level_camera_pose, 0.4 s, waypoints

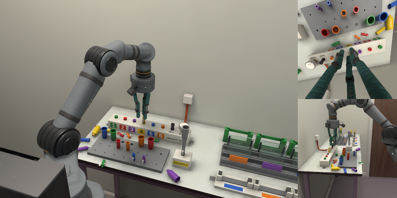R -14 693 1056, -1 100 1, -98 -1 -18, 23. Base. Camera 1641, 1 50 87, 100 -2 0
R497673514499600501402499482023 B500500500

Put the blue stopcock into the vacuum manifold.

R489677475499600500402499482023
